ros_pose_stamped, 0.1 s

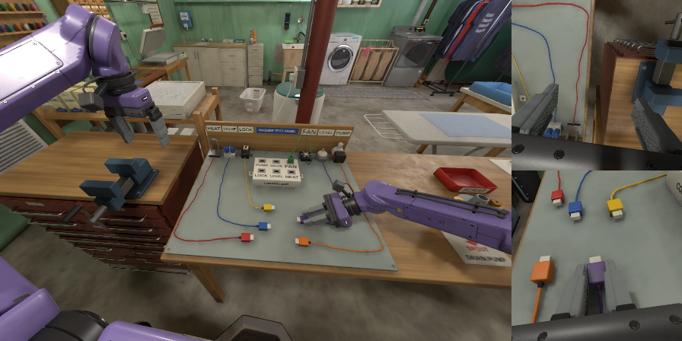R 458 -105 21, -12 81 -57, 99 14 0, 23. L 462 362 276, 0 0 -100, 0 100 0, 94. Base. Camera 132 14 525, 72 12 -69, 17 -99 0
right_pose: {position: {x: 0.4581, y: -0.1053, z: 0.0207}, orientation: {x: -0.580, y: -0.670, z: -0.304, w: 0.350}}
right_gripper: {position: 0.0228}
left_pose: {position: {x: 0.4624, y: 0.3617, z: 0.2760}, orientation: {x: 0.000, y: -1.000, z: 0.000, w: 0.000}}
left_gripper: {position: 0.0940}
base: {forward: 0.0000, left: 0.0000, turn_left: 0.000}

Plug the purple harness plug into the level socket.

right_pose: {position: {x: 0.4587, y: -0.1049, z: 0.0391}, orientation: {x: -0.565, y: -0.694, z: -0.299, w: 0.331}}
right_gripper: {position: 0.0000}
left_pose: {position: {x: 0.4626, y: 0.3619, z: 0.2758}, orientation: {x: 0.000, y: -1.000, z: 0.000, w: 0.000}}
